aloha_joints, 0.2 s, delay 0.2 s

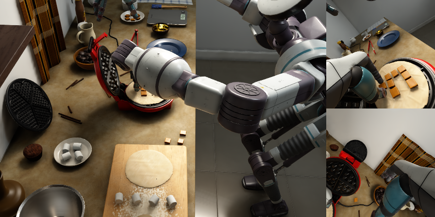R joints 144 35 -73 94 75 -97 55, 798 -95 313, 0 0 -100, 100 0 0, 119, tips 21 -14 152, 30 130 154, 6 130 155. L joints -31 139 71 95 136 -60 -52, 736 70 96, 0 -2 -100, 5 100 -2, 5, tips 21 -38 153, 24 -74 155, 9 -55 87. Torso joints 291. Camera 727 1212 999, -6 -74 -67, -100 9 0
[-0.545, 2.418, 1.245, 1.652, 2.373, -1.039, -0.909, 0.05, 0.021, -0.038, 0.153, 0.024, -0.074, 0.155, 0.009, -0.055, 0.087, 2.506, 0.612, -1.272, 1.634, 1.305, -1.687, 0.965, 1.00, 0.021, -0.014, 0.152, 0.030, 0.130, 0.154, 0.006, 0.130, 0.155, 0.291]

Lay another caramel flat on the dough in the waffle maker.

[-0.558, 2.425, 1.251, 1.639, 2.378, -1.052, -0.939, 0.00, 0.022, -0.042, 0.153, 0.025, -0.070, 0.154, 0.009, -0.055, 0.088, 2.505, 0.612, -1.272, 1.634, 1.305, -1.687, 0.965, 1.00, 0.021, -0.014, 0.152, 0.030, 0.130, 0.154, 0.006, 0.130, 0.155, 0.291]
